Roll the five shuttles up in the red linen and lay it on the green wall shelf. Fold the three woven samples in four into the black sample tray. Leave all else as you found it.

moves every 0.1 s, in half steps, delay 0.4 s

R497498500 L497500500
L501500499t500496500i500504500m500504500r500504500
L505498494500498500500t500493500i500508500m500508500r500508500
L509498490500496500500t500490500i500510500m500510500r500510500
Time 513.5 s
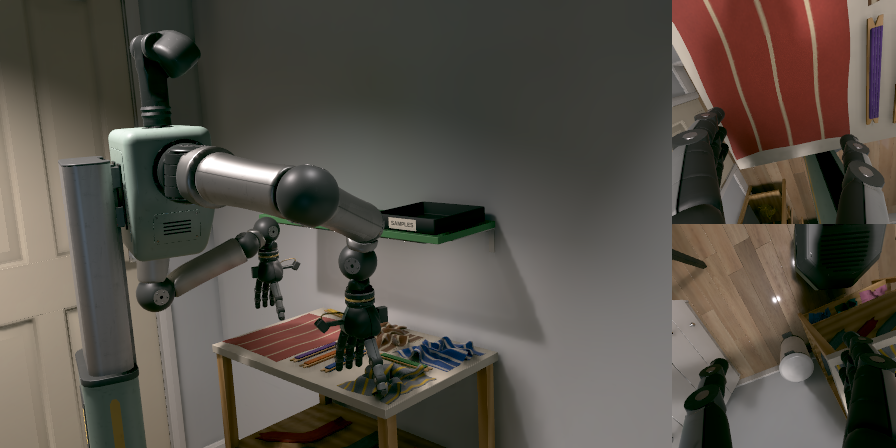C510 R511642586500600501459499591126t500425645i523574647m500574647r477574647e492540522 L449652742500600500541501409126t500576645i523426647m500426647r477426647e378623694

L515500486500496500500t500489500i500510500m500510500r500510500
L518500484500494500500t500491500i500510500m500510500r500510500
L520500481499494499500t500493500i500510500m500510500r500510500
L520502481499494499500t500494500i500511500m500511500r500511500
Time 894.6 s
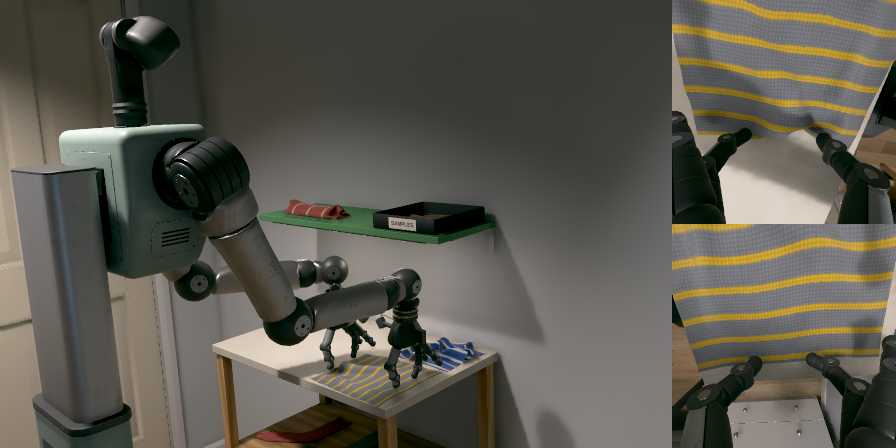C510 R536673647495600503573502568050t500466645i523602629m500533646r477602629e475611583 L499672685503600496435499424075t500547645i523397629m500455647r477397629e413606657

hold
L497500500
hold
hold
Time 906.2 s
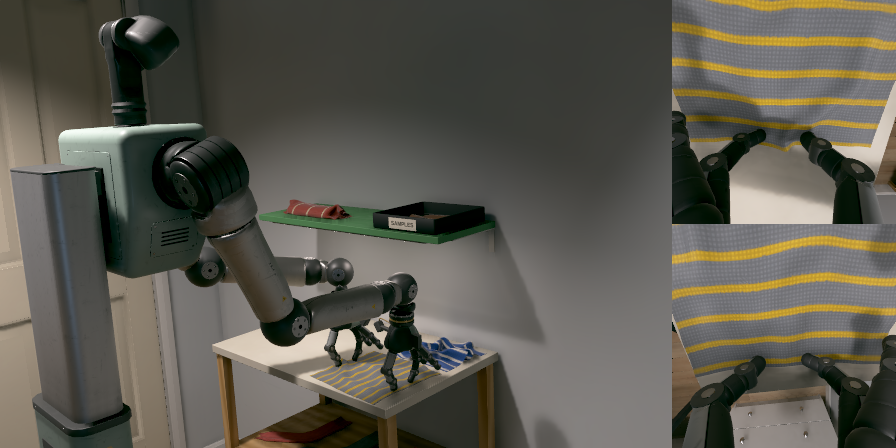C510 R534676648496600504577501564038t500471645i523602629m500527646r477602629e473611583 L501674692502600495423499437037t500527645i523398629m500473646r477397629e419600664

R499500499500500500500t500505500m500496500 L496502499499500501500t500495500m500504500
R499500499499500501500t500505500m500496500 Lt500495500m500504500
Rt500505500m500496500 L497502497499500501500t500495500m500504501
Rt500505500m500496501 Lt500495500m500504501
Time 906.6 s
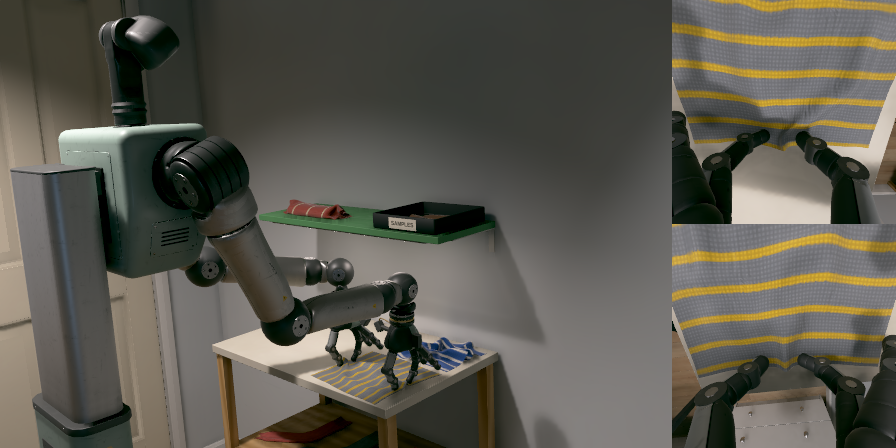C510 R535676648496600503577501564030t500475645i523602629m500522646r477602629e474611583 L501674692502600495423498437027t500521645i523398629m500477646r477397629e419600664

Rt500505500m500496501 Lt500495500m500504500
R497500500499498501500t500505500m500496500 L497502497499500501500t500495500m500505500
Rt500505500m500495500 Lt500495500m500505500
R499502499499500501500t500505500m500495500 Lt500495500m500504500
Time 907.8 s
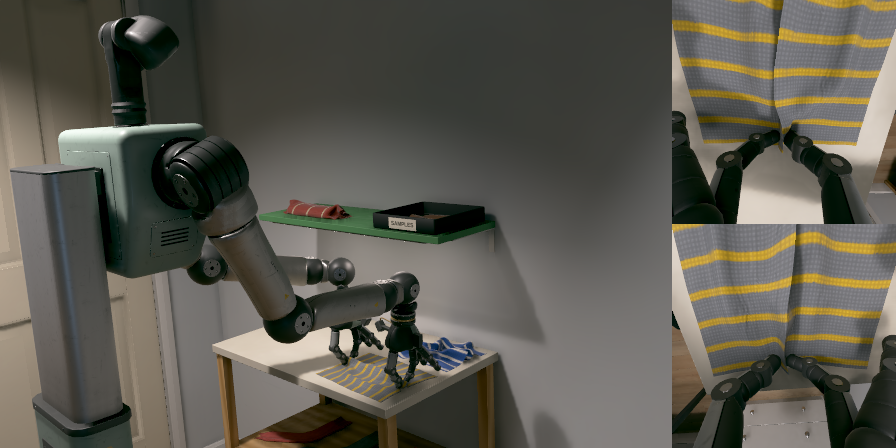C510 R534676648494600502576504565003t500488646i523602629m500509646r477602629e475610584 L501674692501600494423497436002t500507645i523398629m500488647r477397629e420599664

R500496500t500519491i500495504m500475486r500496504 L496498499t500477487i500506505m500534480r500506505
R500488500501502499500t500523487i500494505m500468480r500494505 L496490499500502500500i500506505r500506505
R500478500503502497500i500494505r500493506 L497482497i500506505r500506505
R499472499503502497500t500523488i500494505r500494505 L499474499503500497500i500507505r500507505
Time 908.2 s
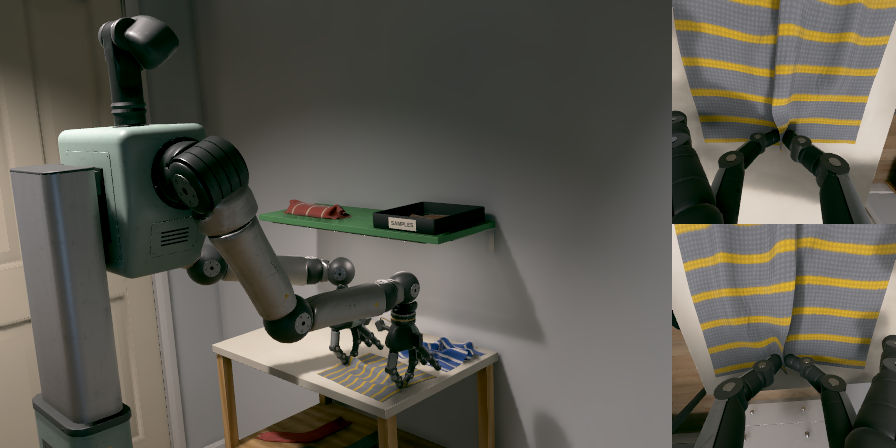C510 R534676648494600502576504565000t500489646i523602629m500507647r477602629e475610584 L501674692501600494423497436000t500507646i523400632m500489647r477401632e420599664

R500468500504502496500i500493505r500494505 L497470500505498494500r500507505
R501468501507500493500i500493504r500494504 L499468501507498493500
R504468504507498490500i500493504 L503470503505498491500i500504503r500504502
R506468508507498490500i500493504r500496502 L506468505507498490500i500505503r500502501
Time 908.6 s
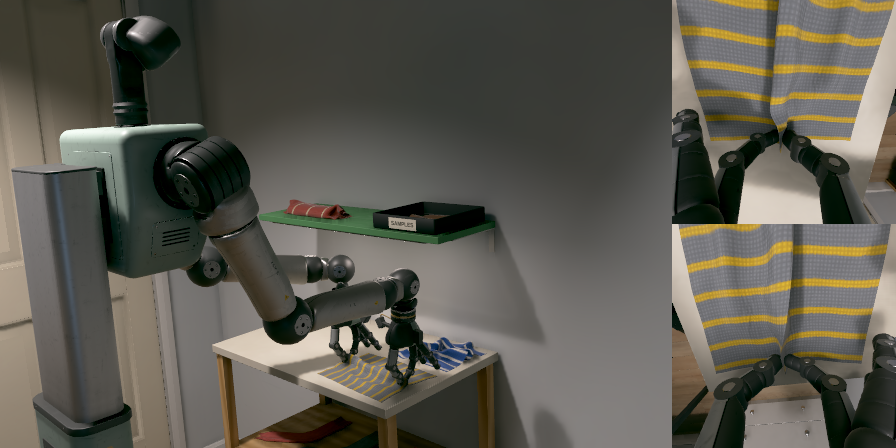C510 R535672648495600503577502564000t500490645i523595635m500507646r477596635e474611584 L501671692502600495423498437000t500506646i523408638m500489647r477407638e419600663

R507468510508498491500i500493504r500495503 L504470507508498491500i500504502r500502501
R509468508508498491500i500493504r500494503 L504468507508498491500i500501500r500504502
R509468508508498491500i500494503r500494503 L506468505507500493500i500501501
R507470510508498491500i500495502 L506470505507500493500t500477487i500504502
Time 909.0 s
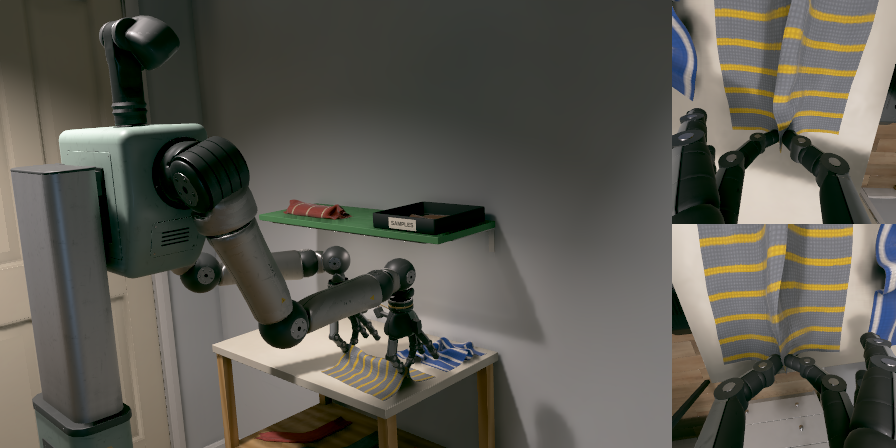C510 R536665650502600508577494564000t500490645i523587641m500507647r477589640e472612582 L502664693508600500424506436000t500506646i523413641m500489648r477414641e415603661

R507470510507498493500r500495502 L506470505508498491500i500503501r500503501
R509468508507498493500 L504470507507496490500i500499499r500503501
R509468508508496491500r500496502 L504470507507496490500i500501500r500503501
R507470510508496491500 L503470506507498493500i500503501r500503501
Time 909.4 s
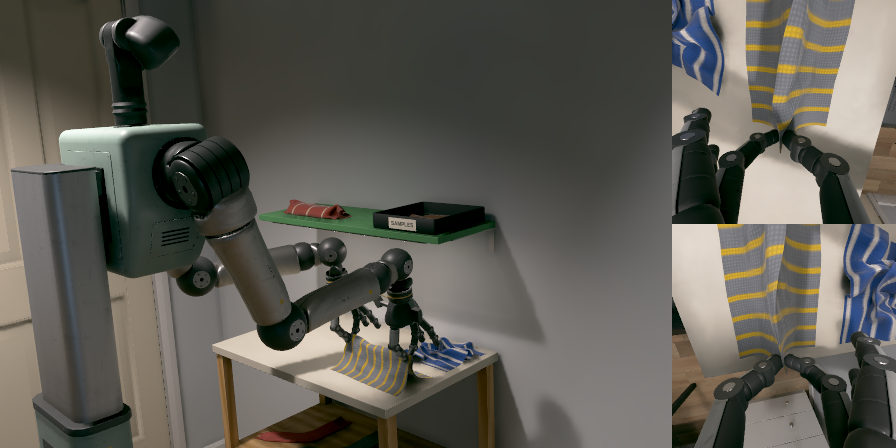C510 R539659652508599514575485564000t500490645i523579645m500507647r477582643e471612581 L504658695514599506425515436000t500506646i523415643m500489648r477417643e413605661

R509470511508498491500 L506470505508498491500
R510470510507498490500 L506470505508498491500i500504501
R509472508505498491500 L504474504507498493500
R506478505505498494500 L503478506505498494500
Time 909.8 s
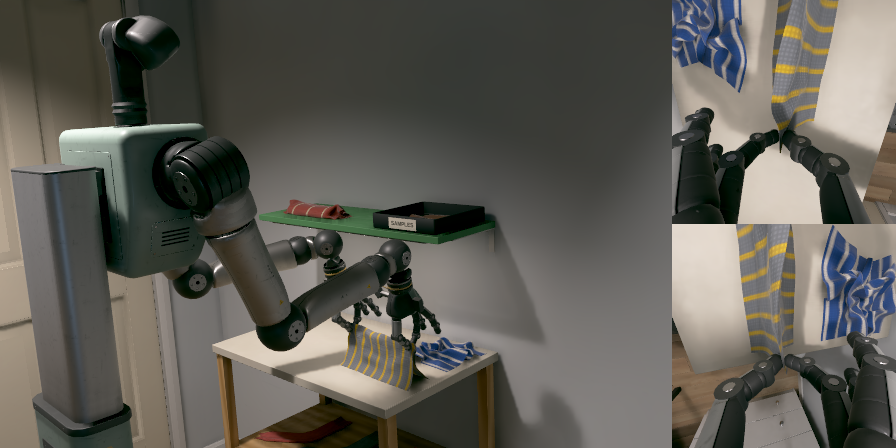C510 R541652654514597520572477565000t500490645i523577645m500507647r477578645e471612581 L506651696521597511428523435000t500506646i523419644m500489648r477421644e411606661

R504484504504498496500 L502482504504498496500
R502490504503498497500 L501488501503498497500
R500492503 L500492500
hold
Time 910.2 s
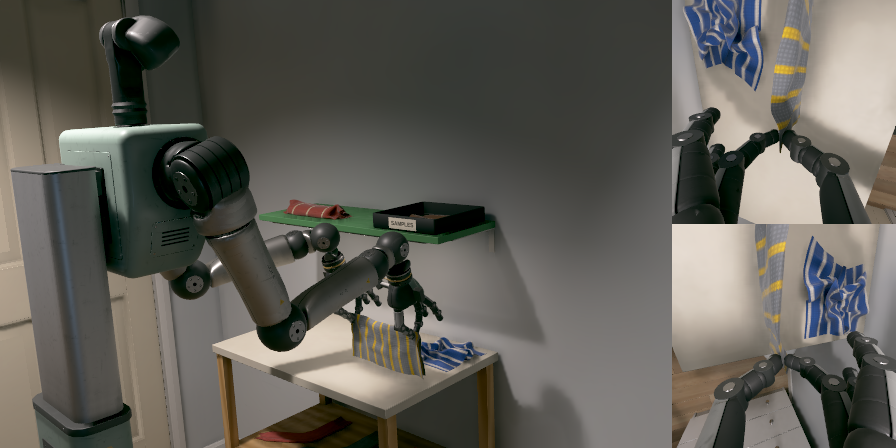C510 R544647656519595525570469565000t500490645i523577645m500507647r477577645e471612580 L507646698526595517430530435000t500506646i523423645m500489648r477422645e409606662

R499498499 L499498499
hold
hold
hold
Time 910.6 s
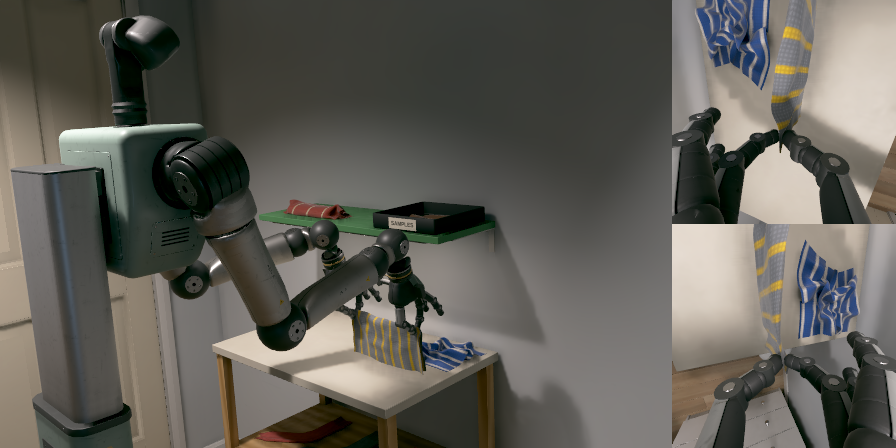C510 R544645657520595526569468565000t500490645i523577645m500507647r477577645e471612581 L508644698527595518431532435000t500506646i523423645m500489648r477422645e409606663

hold
R497506497 L499506499
R497512497 L496512499
R496518496 L493518496
